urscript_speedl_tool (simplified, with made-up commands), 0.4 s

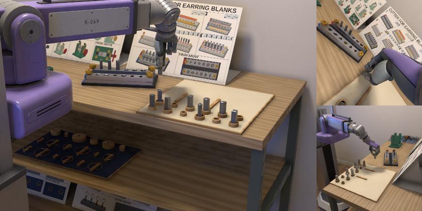R 14 507 1670, -2 100 0, 3 0 100, 9, tips 15 36 122, 24 61 123, 6 60 123, -8 29 67, -17 31 59. Base. Camera 626, 0 37 93, 100 -1 0

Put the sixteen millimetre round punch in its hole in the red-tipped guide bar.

speedl(in_tool([0.155, 0.207, 0.005, 0.00, -0.01, 0.07]), a=5)
rq_move(255)
set_thumb([0.000, 0.000, 0.000])
set_index([0.000, 0.000, 0.000])
set_middle([0.000, 0.000, 0.000])
set_ring([0.000, 0.000, 0.000])
set_little([0.000, 0.000, 0.000])
set_base([0.000, 0.000, 0.000])
